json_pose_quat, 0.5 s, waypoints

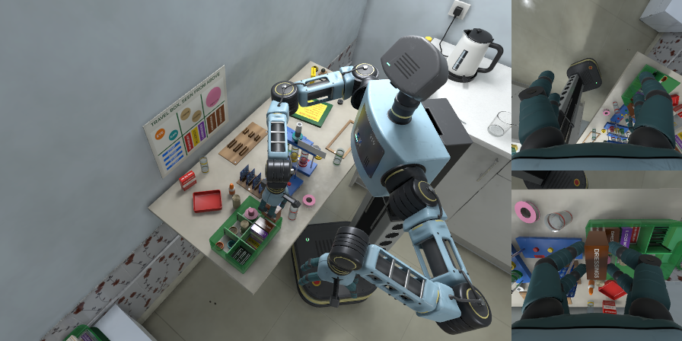R 412 90 159, 0 -1 -100, 70 72 -1, 28, tips 19 -22 131, 19 22 131, -19 22 131, -19 -22 131. L 323 400 319, 0 -1 -100, 94 -34 0, 112, tips 19 66 131, 19 -66 131, -19 -66 131, -19 66 131. Base. Camera 548 645 1190, -7 -57 -82, -99 11 1
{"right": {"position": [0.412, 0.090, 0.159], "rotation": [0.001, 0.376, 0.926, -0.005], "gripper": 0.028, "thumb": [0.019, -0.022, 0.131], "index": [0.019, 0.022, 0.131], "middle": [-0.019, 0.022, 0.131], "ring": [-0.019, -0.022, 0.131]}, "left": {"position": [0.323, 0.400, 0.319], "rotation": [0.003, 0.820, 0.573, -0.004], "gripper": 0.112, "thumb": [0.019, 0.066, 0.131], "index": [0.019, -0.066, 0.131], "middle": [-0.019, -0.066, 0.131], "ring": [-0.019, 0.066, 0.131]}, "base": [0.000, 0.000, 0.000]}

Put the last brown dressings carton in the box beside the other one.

{"right": {"position": [0.412, 0.091, 0.156], "rotation": [0.001, 0.378, 0.926, -0.004], "gripper": 0.013, "thumb": [0.019, -0.018, 0.130], "index": [0.019, 0.015, 0.129], "middle": [-0.019, 0.015, 0.129], "ring": [-0.019, -0.016, 0.129]}, "left": {"position": [0.322, 0.400, 0.319]}}
